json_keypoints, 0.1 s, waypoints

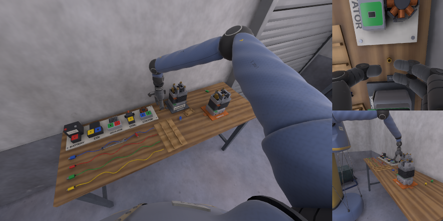R 857 -2 59, -1 -1 -100, 97 23 -1, 23, tips 0 -23 159, 15 21 160, -15 22 161. Base. Head -4 47. Camera 138 -8 794, 67 -4 -74, -6 -100 0
{"arm": {"points": [857.6, -1.0, 179.2, 835.8, -6.9, 59.4, 877.2, 3.0, 59.0], "thumb": [0.0, -23.4, 158.8], "index": [15.2, 21.3, 160.3], "middle": [-15.2, 22.1, 160.5]}, "base": [0.0, 0.0, 0.000], "head": [-0.063, 0.829]}

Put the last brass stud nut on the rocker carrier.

{"arm": {"points": [855.9, -0.5, 141.8, 835.3, -7.2, 21.8, 876.4, 4.5, 21.7], "thumb": [0.0, -23.5, 159.3], "index": [15.2, 21.2, 160.3], "middle": [-15.2, 22.6, 159.8]}, "base": [0.1, 0.2, 0.000], "head": [-0.060, 0.828]}
